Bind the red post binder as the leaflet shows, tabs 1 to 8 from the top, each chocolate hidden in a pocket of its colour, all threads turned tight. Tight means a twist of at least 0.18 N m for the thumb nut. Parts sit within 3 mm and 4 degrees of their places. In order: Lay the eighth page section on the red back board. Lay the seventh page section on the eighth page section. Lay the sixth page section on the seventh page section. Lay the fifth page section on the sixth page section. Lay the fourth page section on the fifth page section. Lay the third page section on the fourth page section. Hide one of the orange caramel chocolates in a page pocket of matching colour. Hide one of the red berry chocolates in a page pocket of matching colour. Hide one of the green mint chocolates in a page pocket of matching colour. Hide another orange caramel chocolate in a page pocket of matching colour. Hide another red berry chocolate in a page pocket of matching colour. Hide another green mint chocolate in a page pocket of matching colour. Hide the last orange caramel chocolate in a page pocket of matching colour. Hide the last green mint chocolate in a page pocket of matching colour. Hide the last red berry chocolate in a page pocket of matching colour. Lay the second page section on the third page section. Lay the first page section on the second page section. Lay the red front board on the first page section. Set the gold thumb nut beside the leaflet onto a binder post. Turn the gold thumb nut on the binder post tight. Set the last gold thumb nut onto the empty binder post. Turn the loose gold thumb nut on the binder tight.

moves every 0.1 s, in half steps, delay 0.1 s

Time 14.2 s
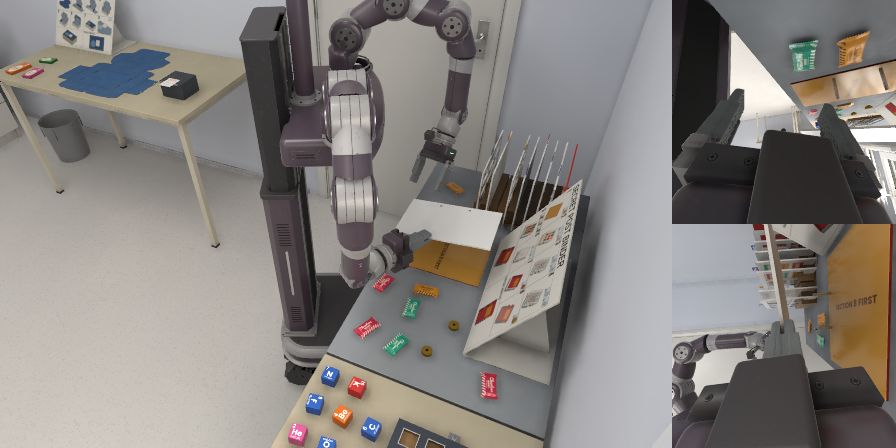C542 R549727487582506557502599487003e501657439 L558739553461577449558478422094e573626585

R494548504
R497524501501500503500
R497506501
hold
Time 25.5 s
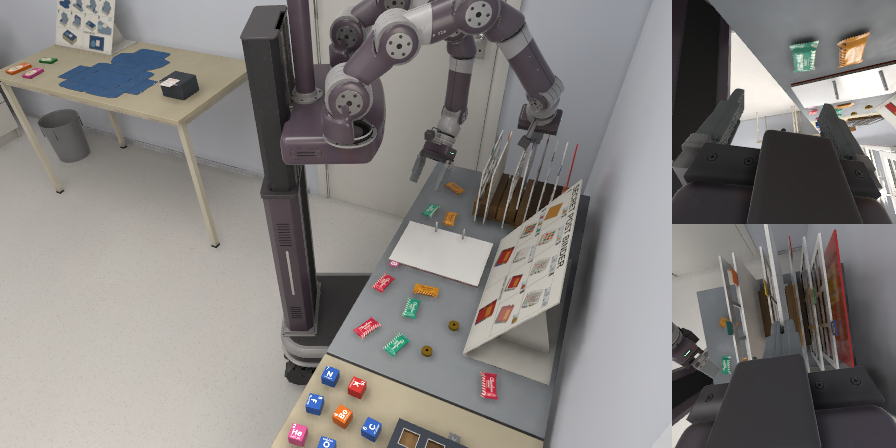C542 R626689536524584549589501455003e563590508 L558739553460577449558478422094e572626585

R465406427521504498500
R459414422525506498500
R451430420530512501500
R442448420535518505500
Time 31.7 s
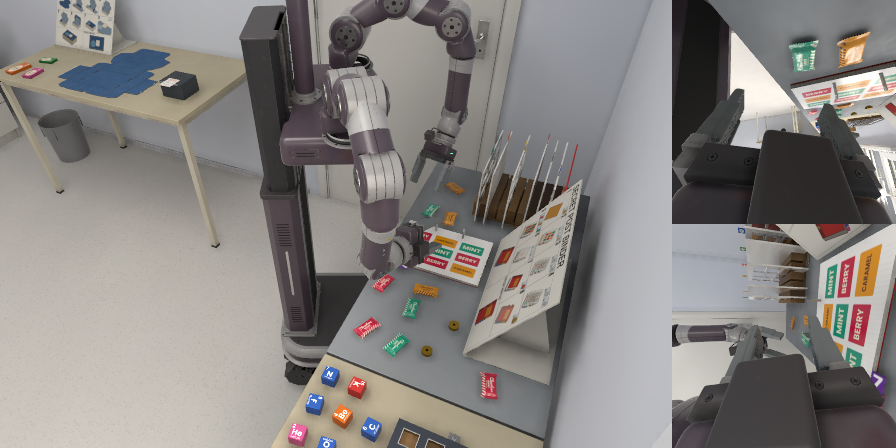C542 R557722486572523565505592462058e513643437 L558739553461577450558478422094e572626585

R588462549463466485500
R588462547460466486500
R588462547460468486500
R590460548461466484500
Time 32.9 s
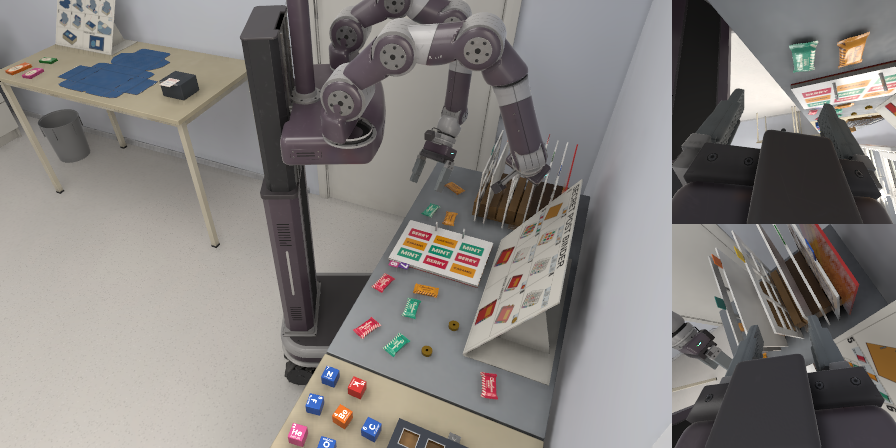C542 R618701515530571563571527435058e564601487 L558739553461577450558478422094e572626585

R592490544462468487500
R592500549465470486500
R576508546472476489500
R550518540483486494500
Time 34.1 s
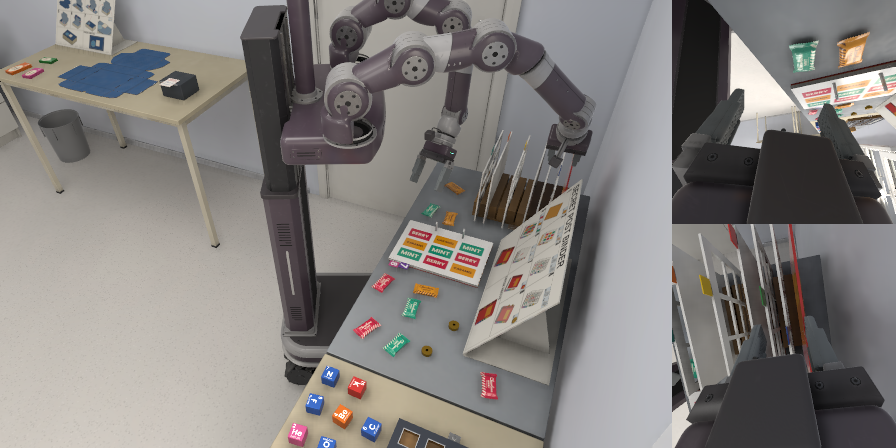C542 R644703529523587544589500455050e575611505 L558739553461577449558478422094e572626585

hold
R496498500500500500500
hold
R501504507
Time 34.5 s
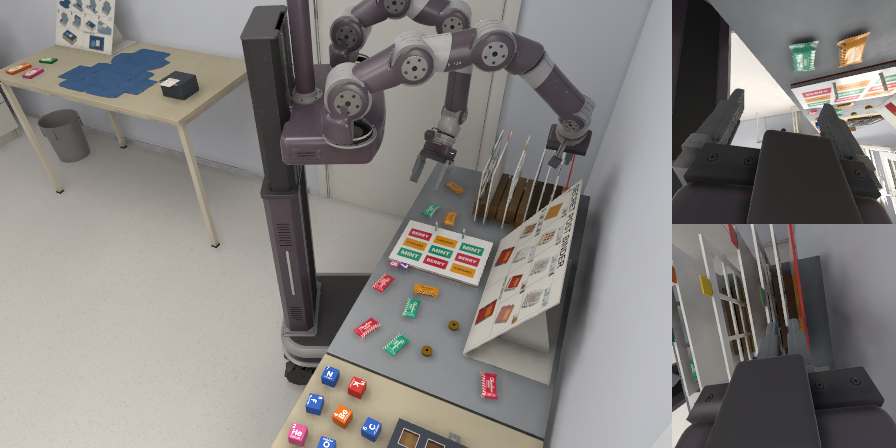C542 R644703529523587544589500455014e575611505 L558739553461577449558478422094e572626585

R508518517
R511528523
R513532528
R512532532
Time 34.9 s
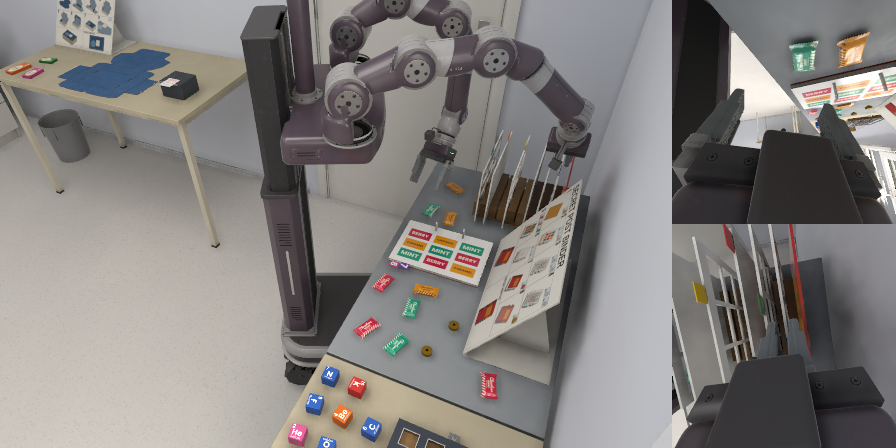C542 R646708532523587544589500455014e577615507 L558739553461577449558478422094e572626585

R512532532
R511526525
R506522520
R503514512
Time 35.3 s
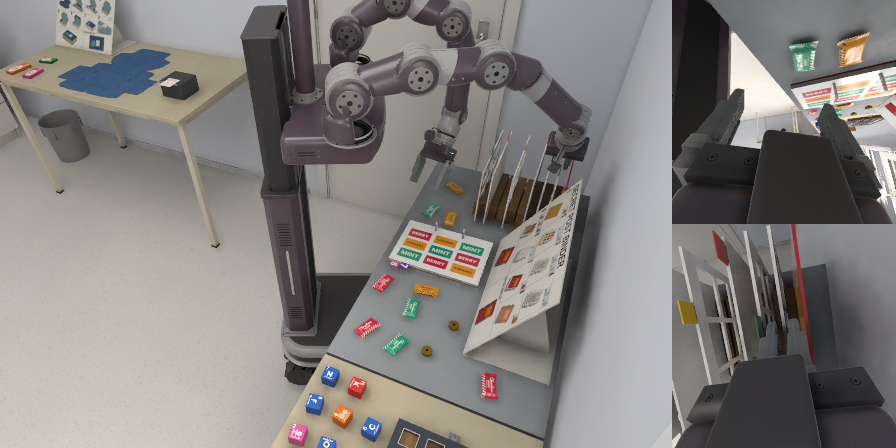C542 R649715538523587544589500455014e579624511 L558739553461577449558478422094e572626585

hold
R499498502
hold
hold
R497496501500500500486
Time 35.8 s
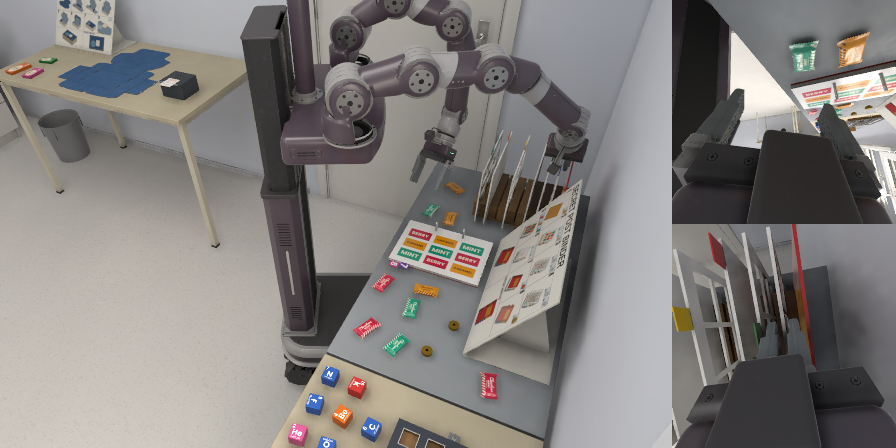C542 R650716540523587544589500455014e579627512 L558739553461577449558478422094e572626585

hold
hold
hold
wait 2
R498474499
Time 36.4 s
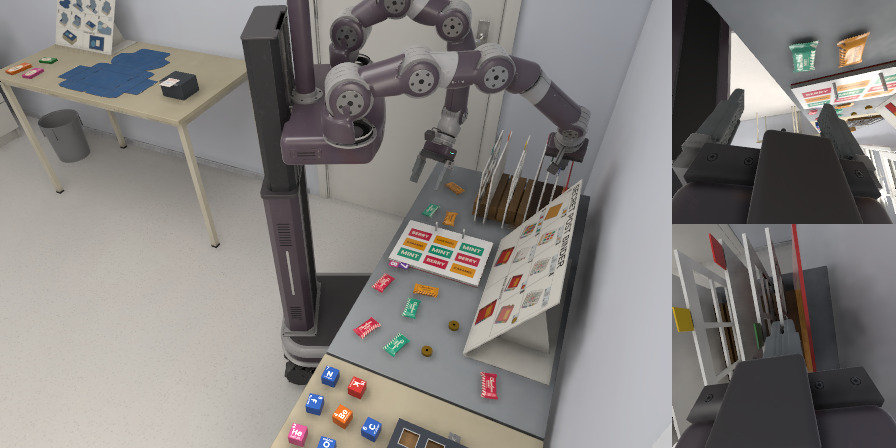C542 R650716540523587544589500455003e579627512 L558739553461577449558478422094e572626585

R498446499
R496420498
R497402497502500501500
R497390492504498502500
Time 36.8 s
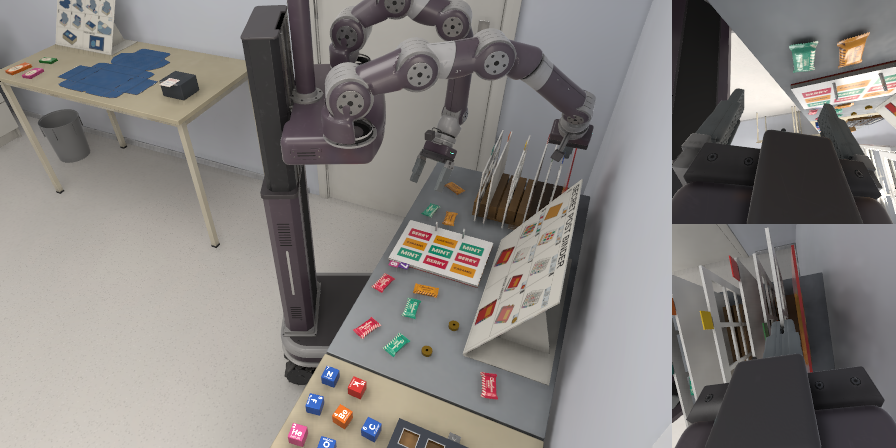C542 R650703539523586545589500454003e578619512 L558739553461577449558478422094e572626585

R499382484505498503500
R496382474507500503500
R494382469511502505500
R489388457514506508500
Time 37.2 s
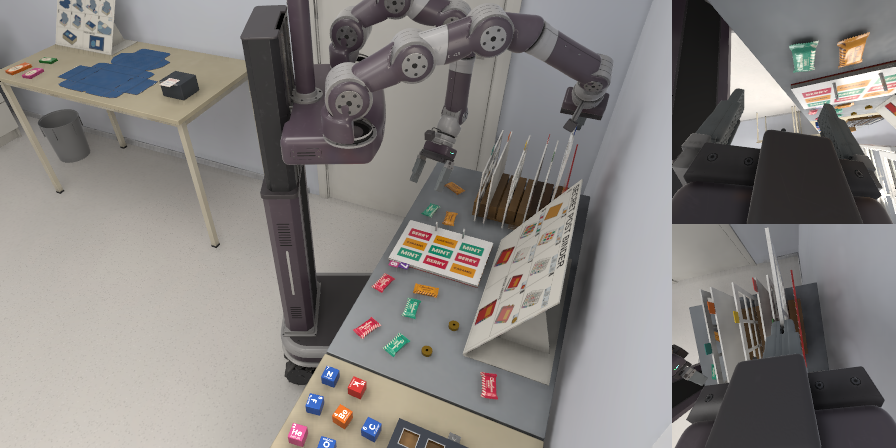C542 R650678535522585549589504454003e573604509 L558739553461577449558478422094e572626585

R480398442517510510500
R466432425524516515500
R450468413528524520500
R439500413530528520500
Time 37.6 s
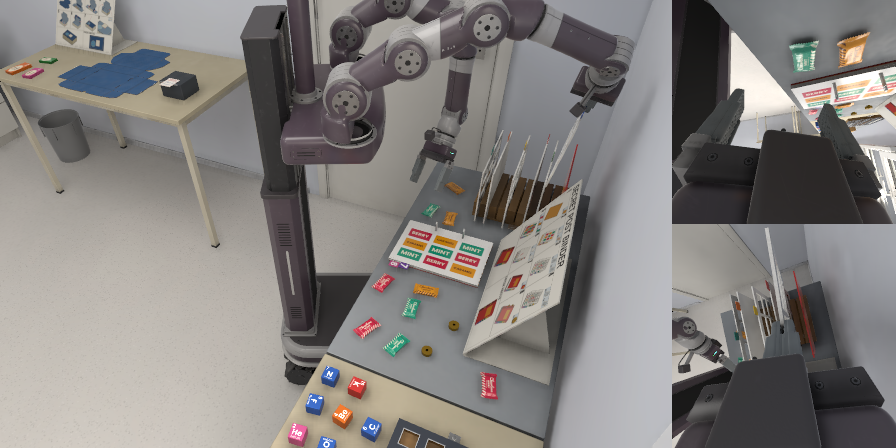C542 R644661521520578559583519447003e568595499 L558739553461577449558478422094e572626585

R433520421530528520500
R427530433532528521500
R423532443532528521500
R420532450533526519500
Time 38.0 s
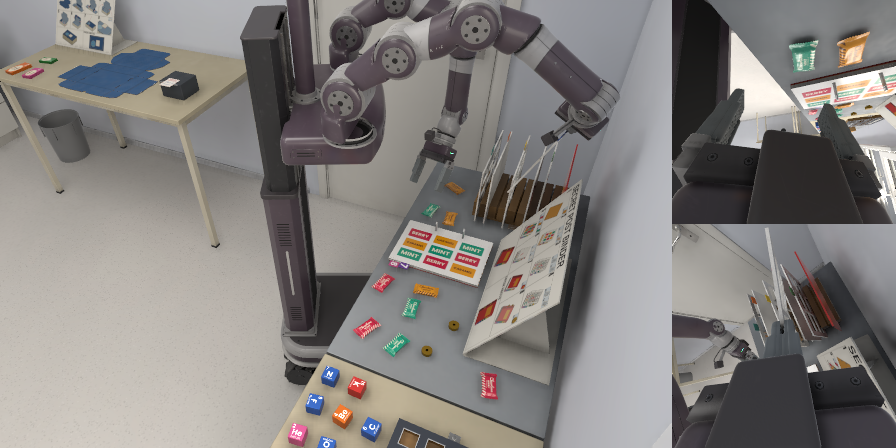C542 R630665505524565572565545438003e562591486 L558739553461577449558478422094e572626585

R418534453534526518500
R417540455534526518500
R419546456535526516500
R420550459536528512500
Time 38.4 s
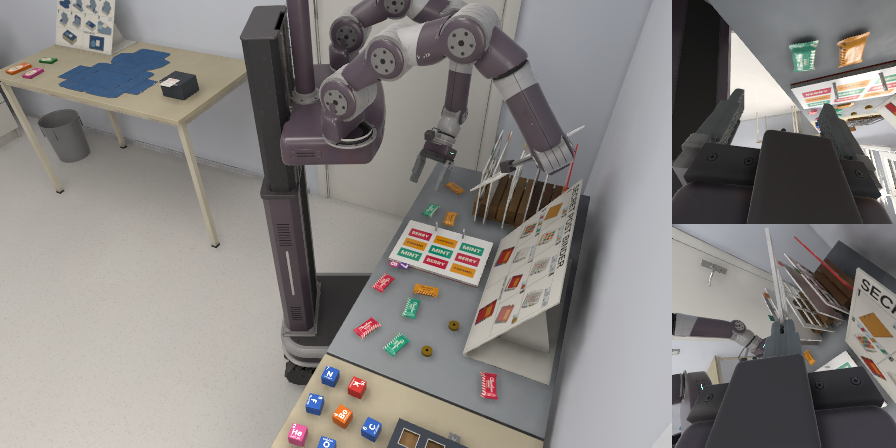C542 R612673495532549581545568442003e556592474 L558739553461577449558478422094e572626585

R422552460535528510500
R419554461535528510500
R418554462535530510500
R417560466534530507500
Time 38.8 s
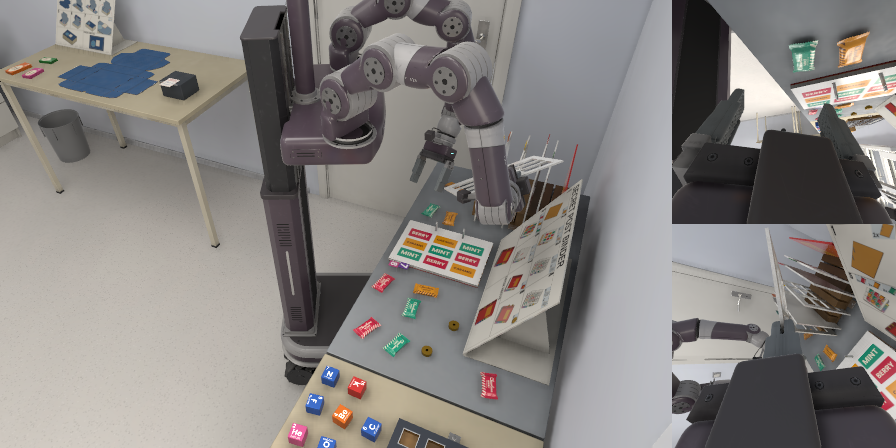C542 R595685485548529583527585455003e549603459 L558739553461577449558478422094e572626585

R418566473534530507500
R423576480532528508500
R428584489526528510500
R433592498524528511500
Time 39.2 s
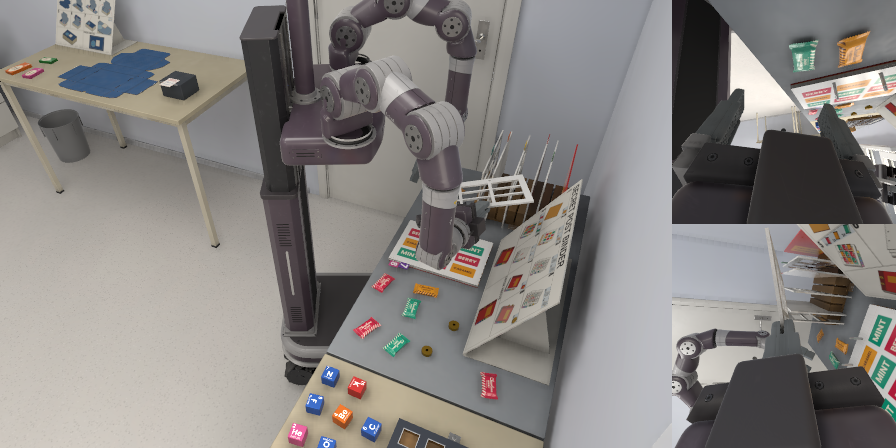C542 R577701479566511575514595473003e537623444 L558739553461577449558478422094e572626585

R436598506523526513500
R440600510521524512500
R442602511518524513500
R454596510515518511500
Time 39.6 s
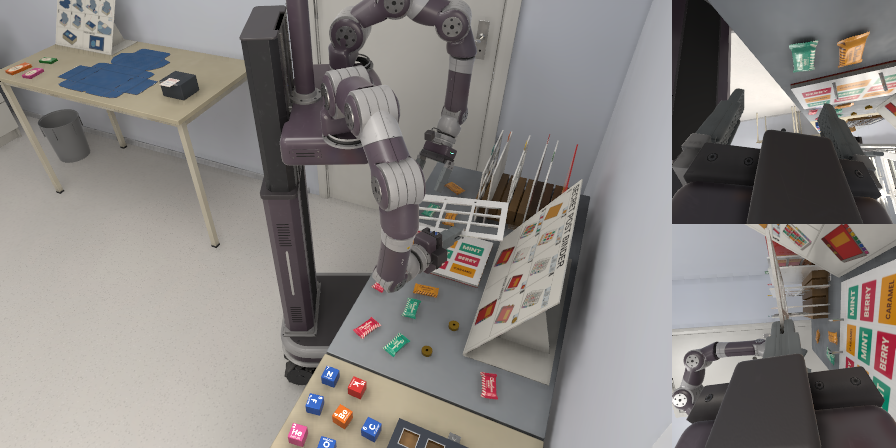C542 R564722480579505561503599489003e521648438 L558739553461577449558478422094e572626585

R467584509509512509500
R481568507504508506500
R491548505501504503500
R497524503
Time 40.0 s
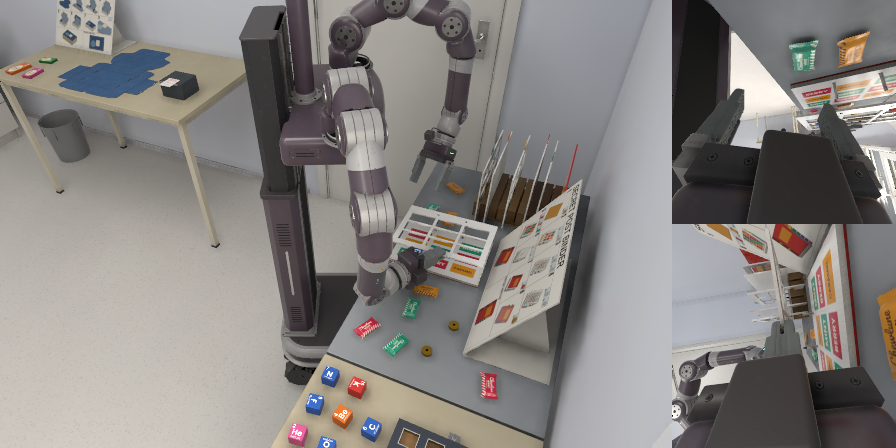C542 R558739481584505554498600495003e510667441 L558739553461577449558478422094e572626585

R499506502
hold
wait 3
R498502504
R497506503
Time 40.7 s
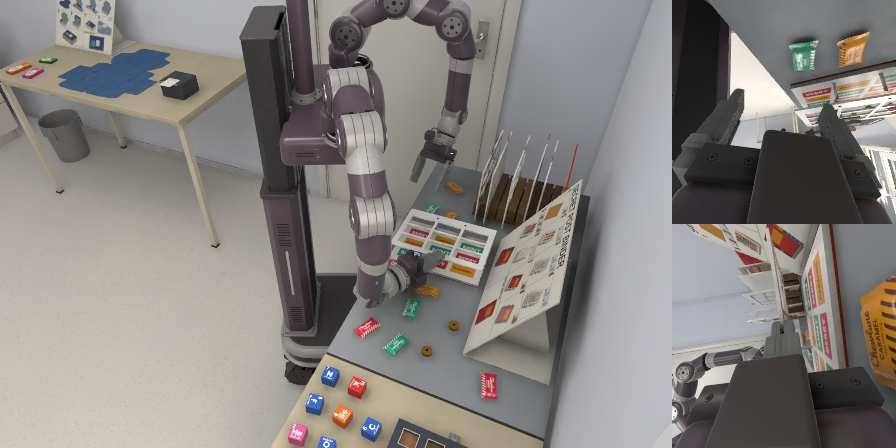C542 R558741481584505554497600495003e510670442 L558739553461577450558478422094e572626585

R497506503
R498506504
R499506502
R499506502499500502500
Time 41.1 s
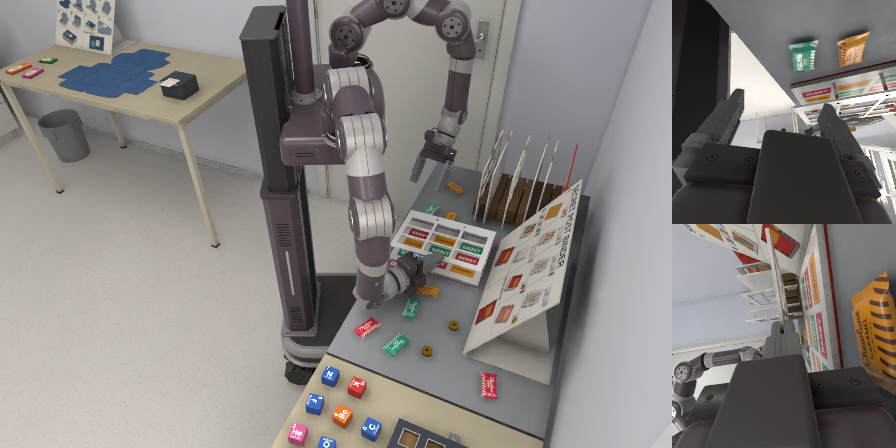C542 R558743482584505554497600495003e509672443 L558739553461577450558478422094e572626585

R498504504494500504500
R498502504489500504500
R498500504489500506500
R499498502489500506500
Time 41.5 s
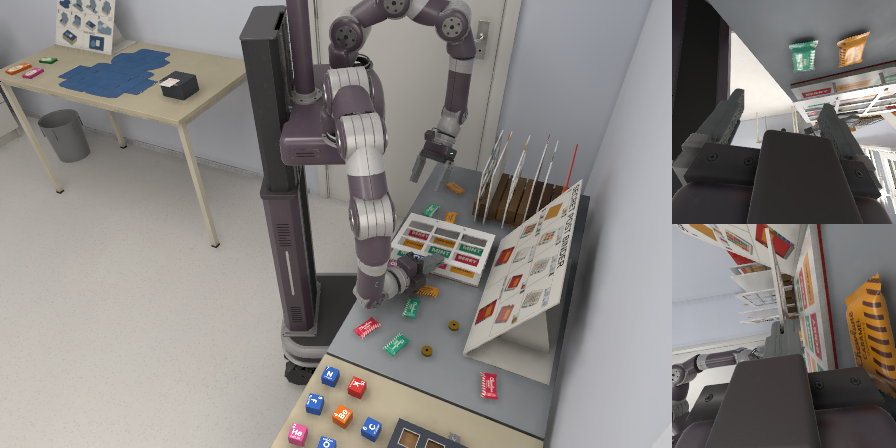C542 R558744482584509554495599491003e510671443 L558739553461577450558478422094e572626585

R499498502
R499498502497500501500
hold
R497498501
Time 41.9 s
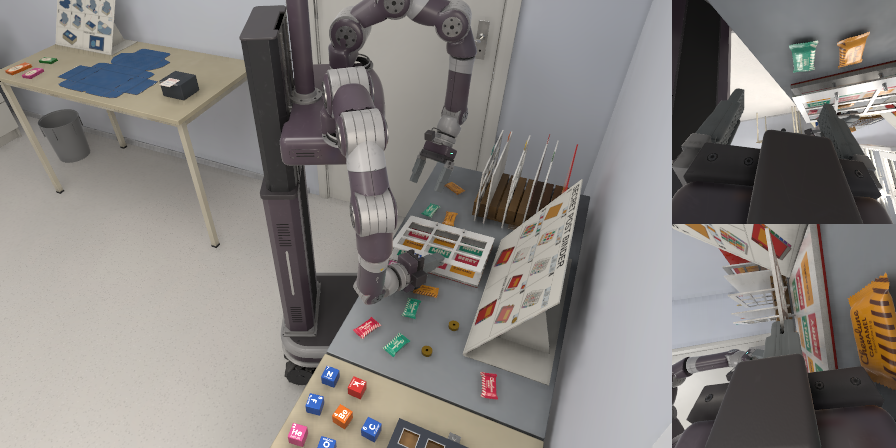C542 R558744482583514553492599486003e510668442 L558739553461577449558478422094e572626585

R497498501500500500540
R497498501500500500540
R497498501500500500540
hold
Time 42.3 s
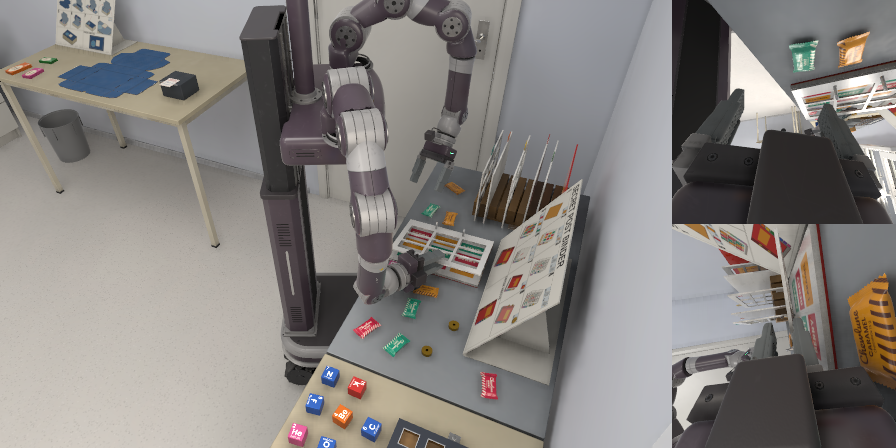C542 R558745482583514553492599486039e510668442 L558739553461577449558478422094e572626585

hold
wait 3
R496498500
R479494488
R459486475
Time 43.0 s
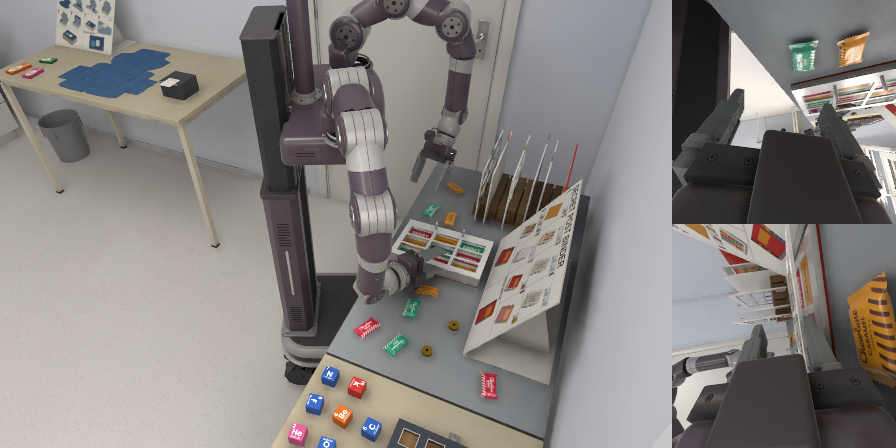C542 R558745482583514553492599486048e510668442 L558739553461577450558478422094e572626585

R448460469
R451432473498498499500
R481420502487486494500
R516422536474476490500
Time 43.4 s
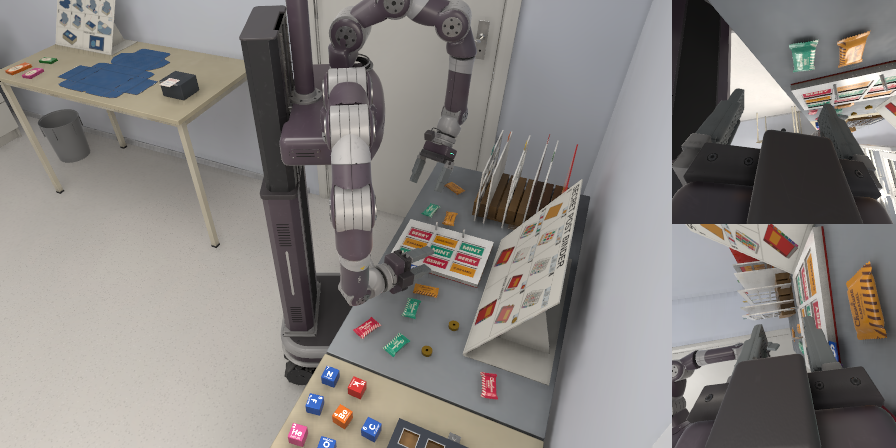C542 R548736475583515553492599485048e499659438 L558739553461577450558478422094e572626585

R537438554467470489500
R541458559464466488500
R540466560463464485500
R539468560463464485500
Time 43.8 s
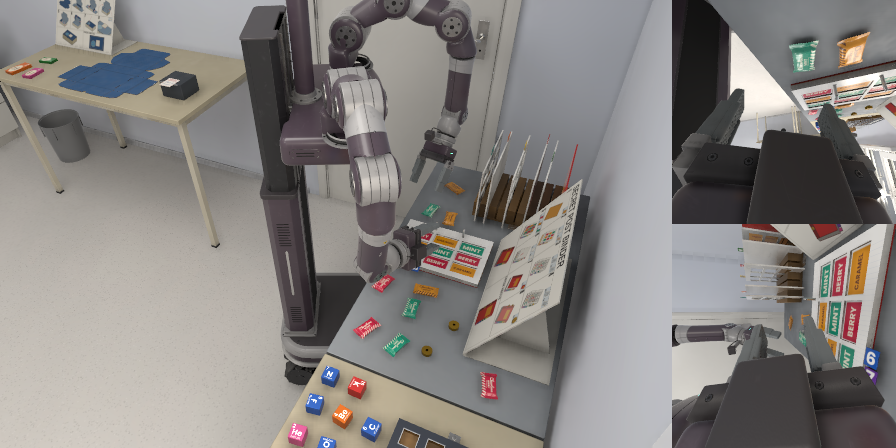C542 R554723485572524565504592462048e513642437 L558739553461577449558478422094e573626585

R539468560463466485500
R539468560463466485500
R539468558462466487500
R539470558462466487500
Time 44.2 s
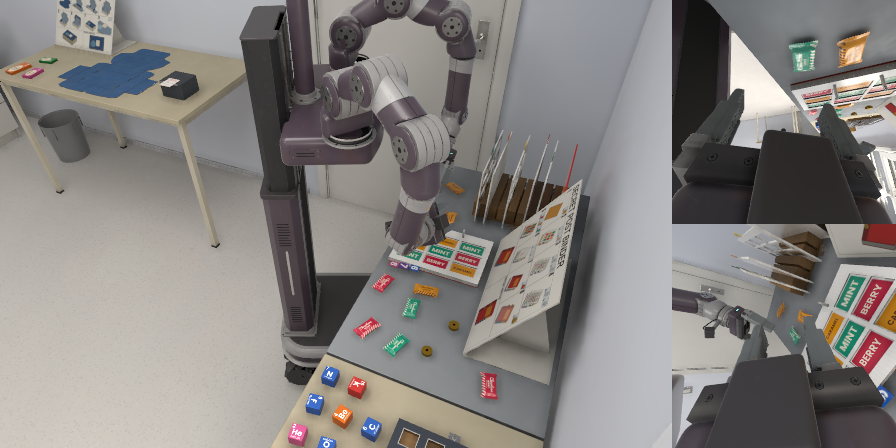C542 R563717497557537573526577441048e534627446 L558739553461577450558478422094e572626585

R539470558461466484500
R539470558463466485500
R540472556462466487500
R542472557460466486500
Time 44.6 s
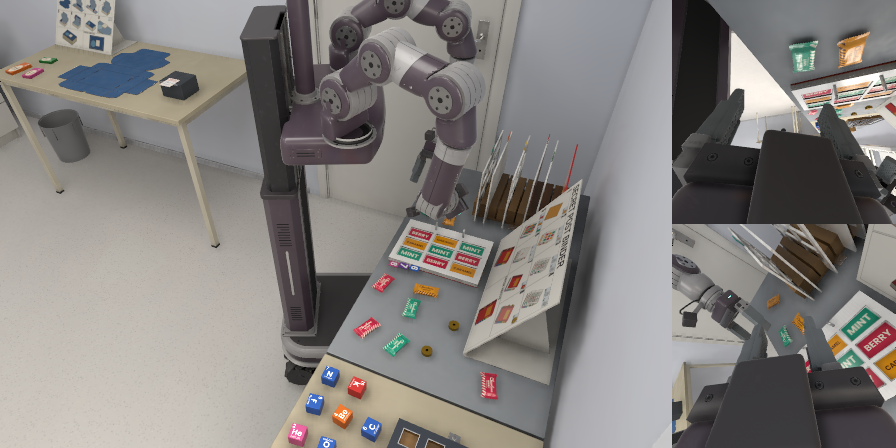C542 R572711509542554573549554431048e550611464 L558739553461577450558478422094e572626585

R540472556462466487500
R539472553464466488500
R540470551463466485500
R540470551463466485500
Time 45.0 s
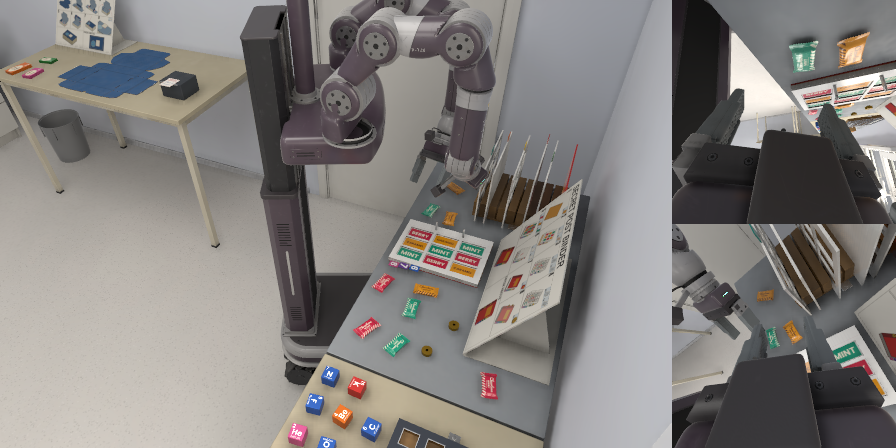C542 R582706520530571564570528435048e556596486 L558739553461577450558478422094e572626585

R540476551464468488500
R542484552467472489500
R535498549477480492500
R526510539487488494500
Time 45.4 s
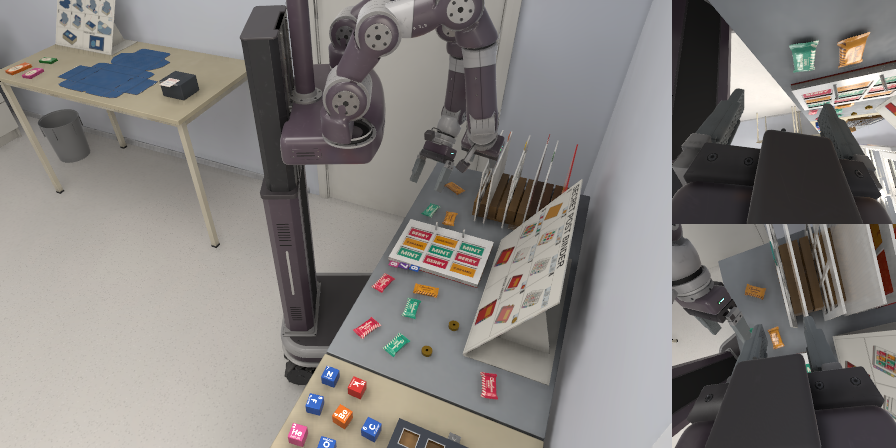C542 R591701531523584548586505450048e555587505 L558739553461577449558478422094e572626585

R511510520
R502502505
hold
hold
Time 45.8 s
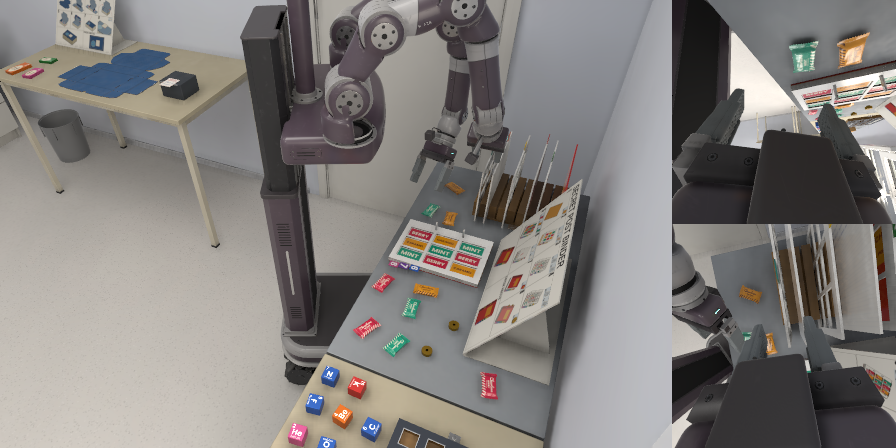C542 R595703537523587545589500454048e557588510 L558739553461577449558478422094e572626585

R497498501498500499466
hold
R497500501500500500500
hold
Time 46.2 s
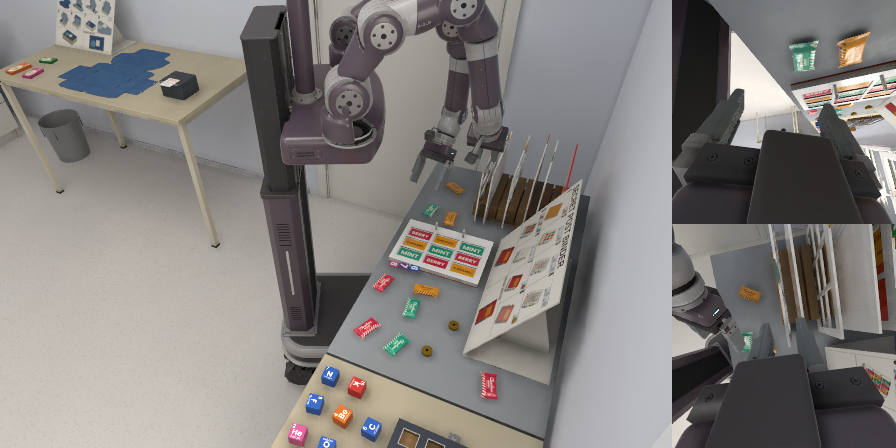C542 R595703537523587544589500454015e557588510 L558739553461577449558478422094e572626585

R498498499
hold
R499500502
R501512512
R508524521
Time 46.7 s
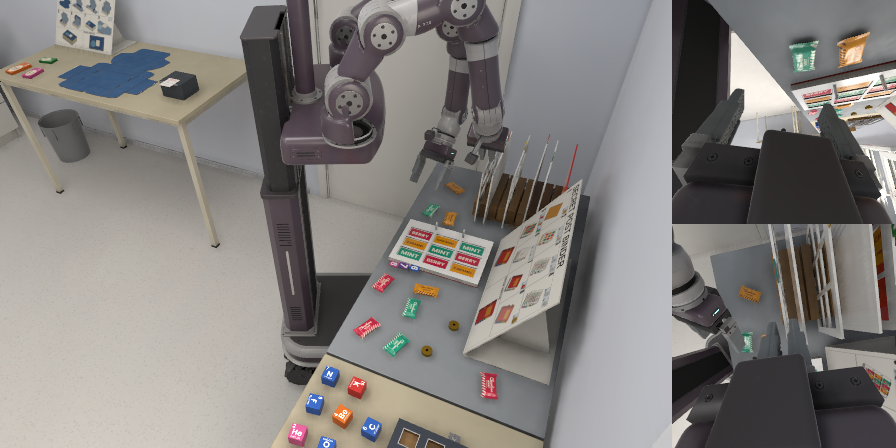C542 R595703536523587544589500454014e557588510 L558739553461577449558478422094e572626585

R512530527
R513532530
R513530530
R512528527
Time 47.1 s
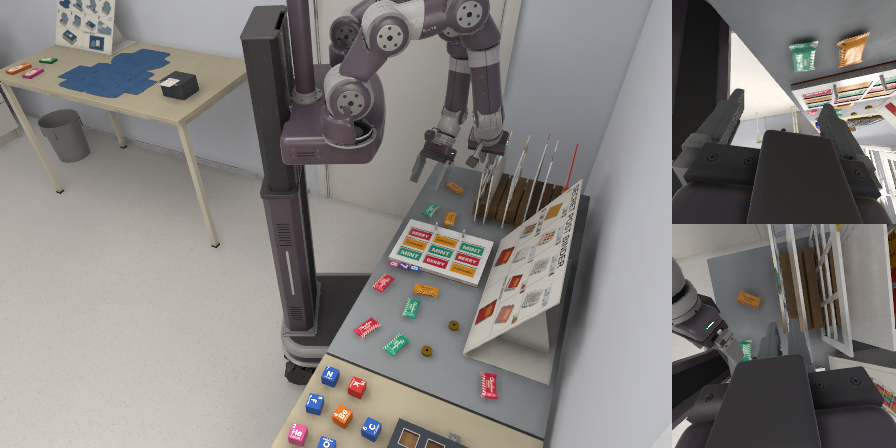C542 R598710542523587544589500454014e561594514 L558739553461577449558478422094e572626585

R508524521
R506516516
R502508510
hold
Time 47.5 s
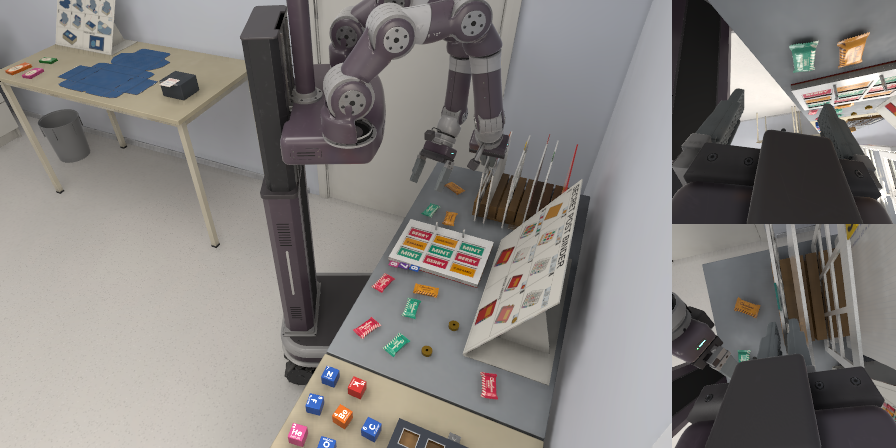C542 R600716547523587544589500454014e564600518 L558739553461577449558478422094e572626585

hold
hold
R498498499500500500486
hold
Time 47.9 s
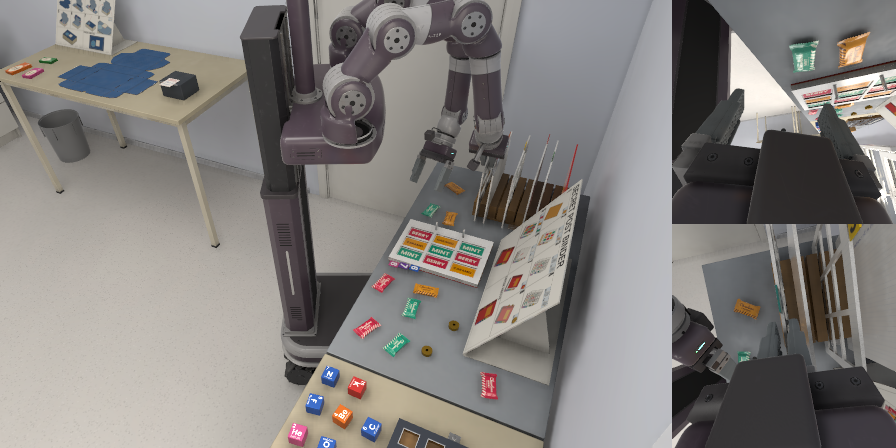C542 R600716547523587544589500454014e564600518 L558739553461577449558478422094e572626585

hold
hold
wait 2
R497474501
R498446499
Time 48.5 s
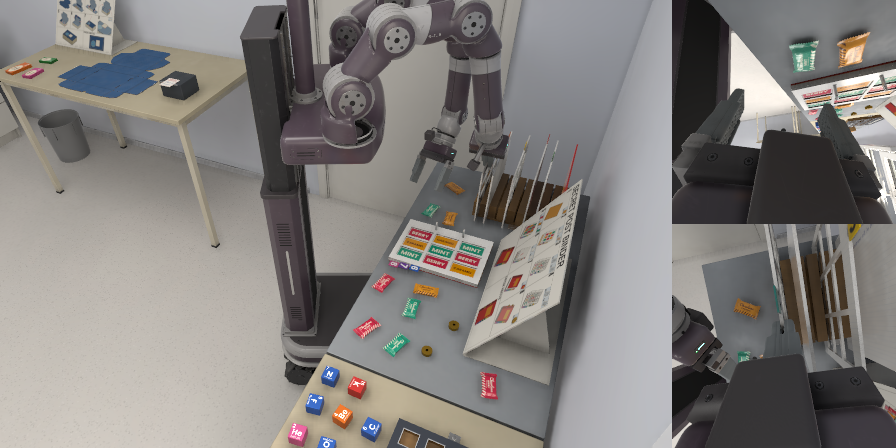C542 R600715547523587544589500454003e564600518 L558739553461577449558478422094e572626585

R492424494504502500500
R483412484512504499500
R464432459524508496500
R446462436536514493500
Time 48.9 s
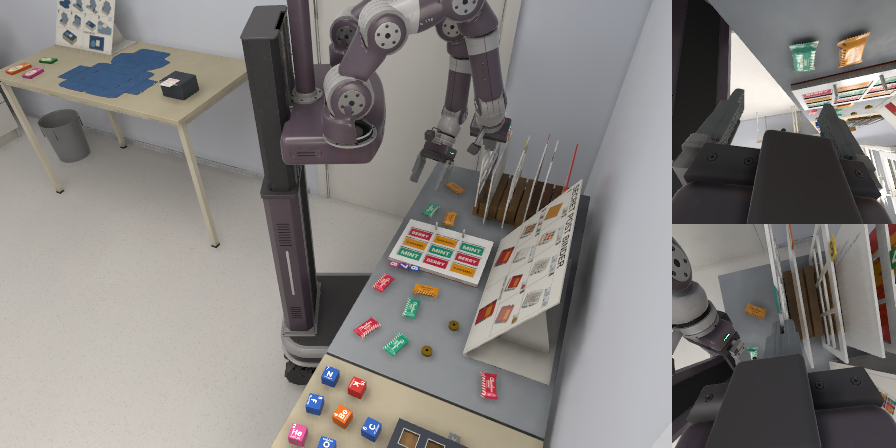C542 R598699544525584549588501452003e557588515 L558739553460577449558478422094e572626585

R439486421543518493500
R438498419543520493500
R435506422542520495500
R433508421544520496500
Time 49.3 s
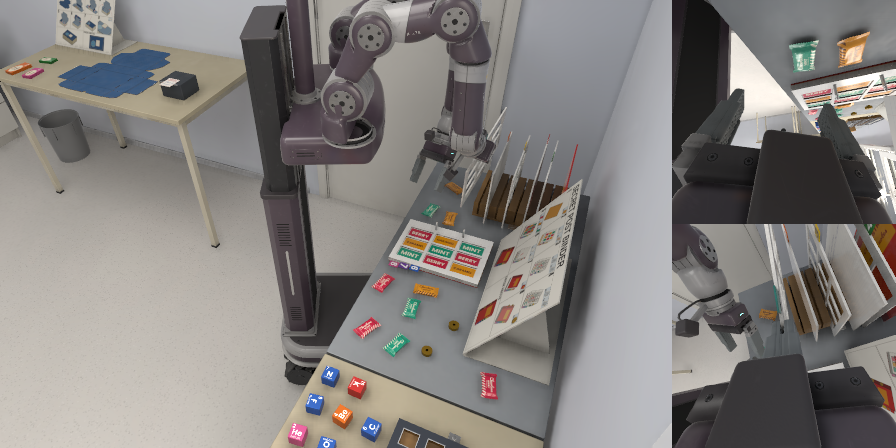C542 R585696528538563568581513443003e553590495 L558739553461577449558478422094e572626585

R434508423543520498500
R432510427542520500500
R432512432543522502500
R434514437542522504500
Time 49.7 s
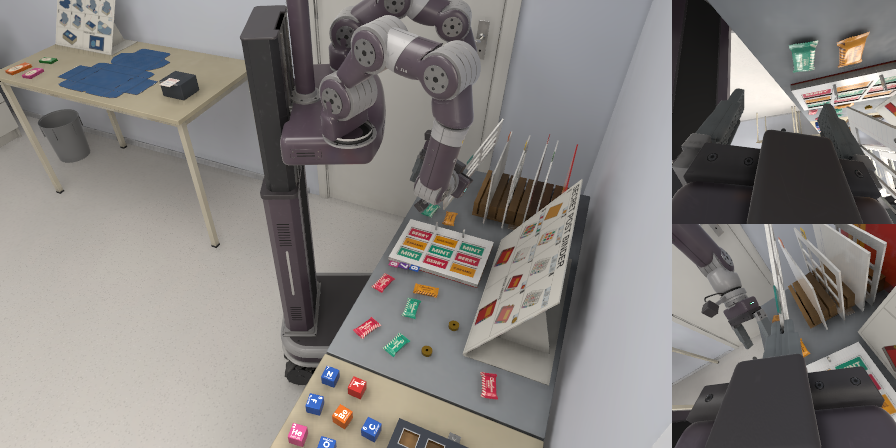C542 R571698511550538578572532438003e546605466 L558739553461577449558478422094e572626585

R437518445542520508500
R442522454541520512500
R447526462542522515500
R450528470541520517500
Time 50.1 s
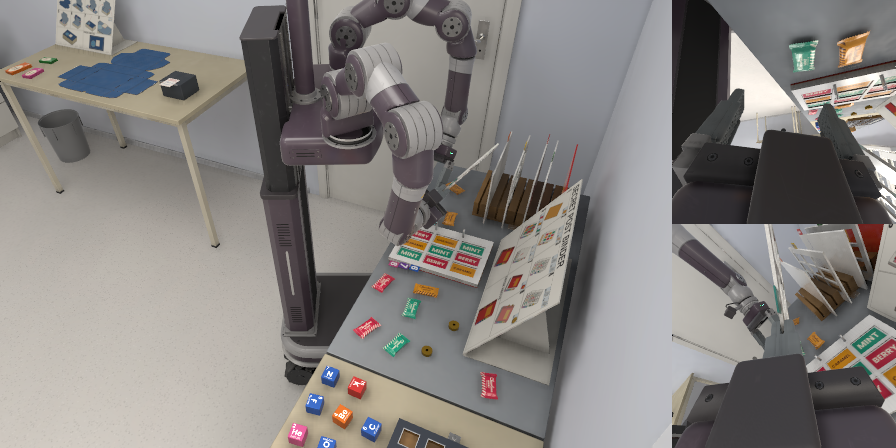C542 R559702500560519578561553441003e528623445 L558739553461577449558478422094e572626585

R454532475539520520500
R461536480538520522500
R467538485536518523500
R473542487537518526500
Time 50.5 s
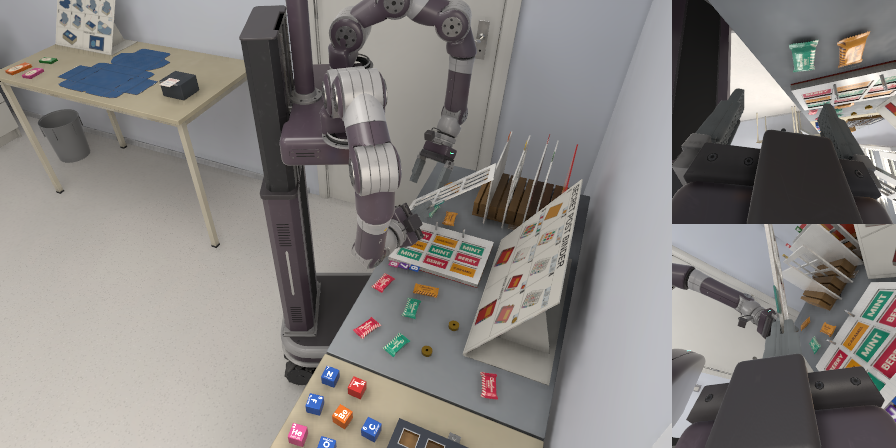C542 R549710494571504570541579455003e511639438 L558739553461577449558478422094e572626585

R479546488536516527500
R485552489533516528500
R490558489532516530500
R493564490532516530500
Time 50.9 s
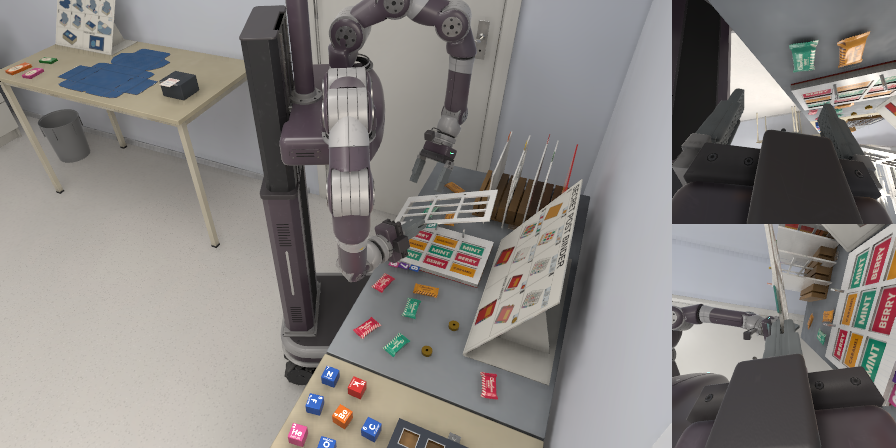C542 R545721490579502562518595475003e499652438 L558739553461577449558478422094e572626585

R497570492528514526500
R498572495521510521500
R499560497514506513500
R500544500506504507500
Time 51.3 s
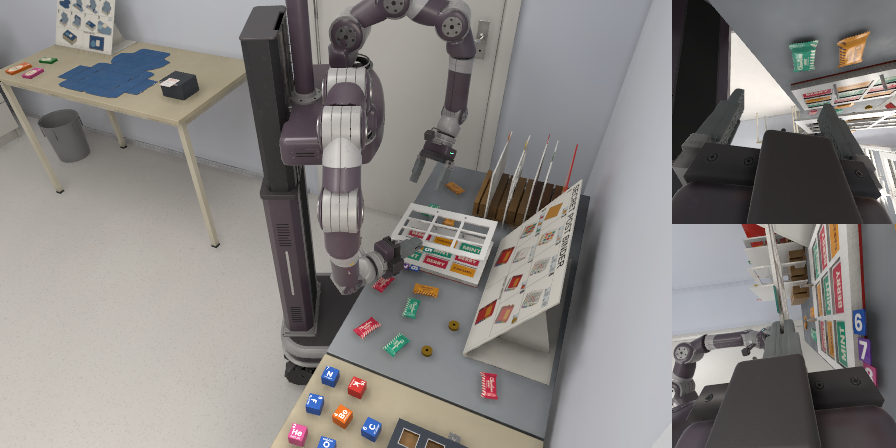C542 R544735489583504555500600492003e494666442 L558739553461577449558478422094e572626585

R499522502
R499506502
hold
hold
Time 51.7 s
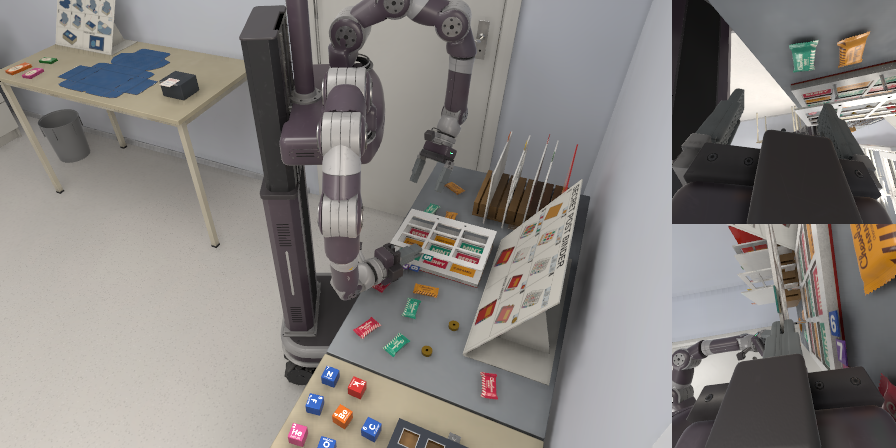C542 R544741488584506554497600495003e494671444 L558739553461577450558478422094e572626585

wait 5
R498500504501500498500
R498504504
R498506504
R499506502
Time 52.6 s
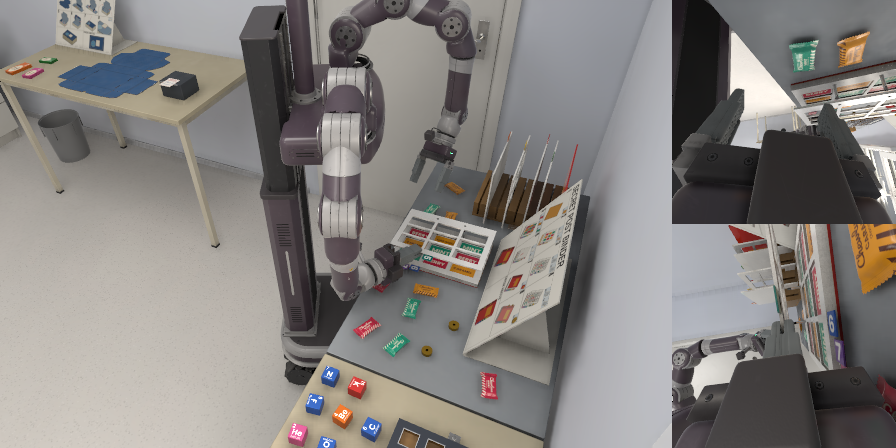C542 R544742489584505554497600495003e494672444 L558739553461577450558478422094e572626585

R499508502
R499508502
R499504502495500502500
R499500502489500506500
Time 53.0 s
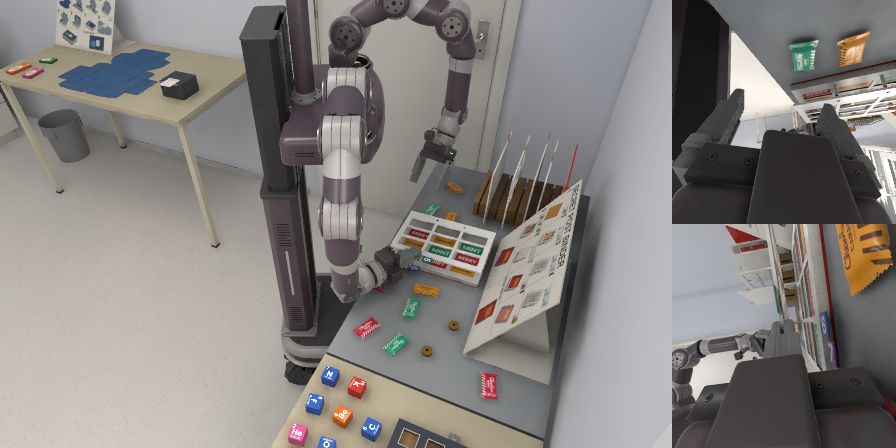C542 R544744489584505554497600495003e494674445 L558739553461577450558478422094e572626585

R498498504488500508500
R498498504489500506500
hold
R499500502495500502500
